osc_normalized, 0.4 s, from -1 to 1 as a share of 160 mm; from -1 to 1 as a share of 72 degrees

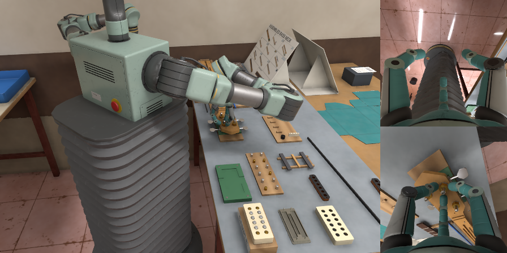R 362 -178 61, 4 -4 -100, 28 96 -3, 24, tips 0 -20 146, 17 9 146, -17 10 147. L 380 372 188, 0 -1 -100, 98 -18 0, 80, tips 0 48 147, 42 -24 146, -41 -24 146. Base. Camera -516 -736 709, 64 54 -55, 64 -77 -2

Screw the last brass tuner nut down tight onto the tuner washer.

[0.000, -0.001, 0.008, -0.025, 0.028, 0.662, 0.64, 0.000, 0.000, 0.000, 0.007, 0.007, 0.001, -0.006, 0.003, 0.003, 0.000, 0.000, 0.000, 0.000, 0.000, 0.000, -0.13, 0.000, 0.000, 0.000, 0.000, 0.000, 0.000, 0.000, 0.000, 0.000, 0.000, 0.000, 0.000]
